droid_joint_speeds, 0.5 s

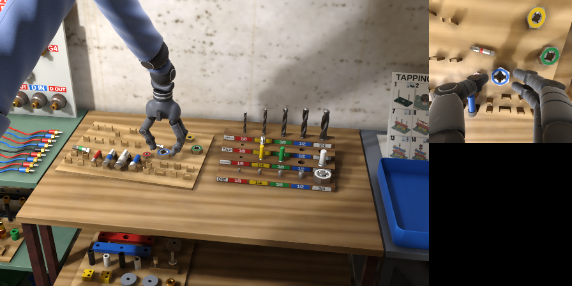R joints -25 135 -58 96 3 33 -103, 374 -952 51, 3 1 -100, -80 -60 -3, 49, tips 0 -36 177, 15 35 178, -15 35 178. Torso joints 663. Base. Camera -827 -118 967, 64 -56 -53, -66 -76 1

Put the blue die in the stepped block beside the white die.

[-0.02, -0.03, 0.02, -0.02, -0.01, 0.00, 0.00, 0.68, 0.000, 0.000, 0.000, 0.000, 0.000, 0.000, 0.000, 0.000, 0.000, 0.000, 0.000, 0.000, 0.000]
